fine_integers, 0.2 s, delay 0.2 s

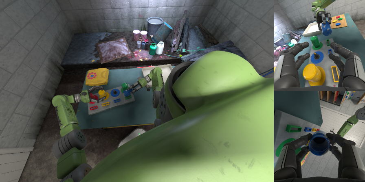R 410 -222 149, 12 93 -35, -33 37 87, 36, tips 19 -26 146, 18 26 146, -18 26 146, -18 -26 146. L 509 -29 177, -20 -92 -33, -90 31 -32, 57, tips 19 37 147, 18 -36 147, -18 -36 147, -18 37 147. Base. Head -37 60. Camera 86 -41 802, 39 -30 -87, -60 -80 0
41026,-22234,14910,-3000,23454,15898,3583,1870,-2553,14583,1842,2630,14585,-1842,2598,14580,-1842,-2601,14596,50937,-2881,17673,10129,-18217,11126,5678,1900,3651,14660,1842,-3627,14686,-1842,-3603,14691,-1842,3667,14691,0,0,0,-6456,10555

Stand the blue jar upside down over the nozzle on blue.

45906,-14055,18474,-4183,20970,17968,2039,1793,-841,13983,1842,-26,13631,-1842,90,13673,-1842,54,13597,49487,-3002,18764,8981,-16200,12540,5636,1897,3658,14612,1842,-3674,14711,-1842,-3593,14697,-1842,3657,14698,-5,-5,1,-6453,10555
